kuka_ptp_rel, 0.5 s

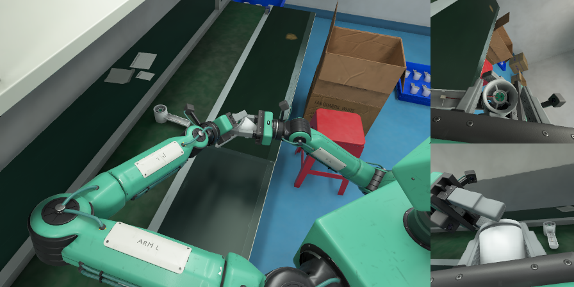R joints 32 20 -40 116 -137 33 -2, 595 54 218, 56 83 1, 83 -56 1, 54. L joints 102 50 -111 116 -29 3 -7, 595 51 239, 39 -88 -27, -45 -44 78, 62. Torso joints 530. Camera 18 416 878, 59 -30 -75, -43 -90 2

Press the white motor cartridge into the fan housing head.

R: GRIP(44.7)
L: PTP_REL {A1 -0.37, A2 1.88, A3 1.52, A4 -0.15, A5 -0.80, A6 2.19, A7 -1.13}
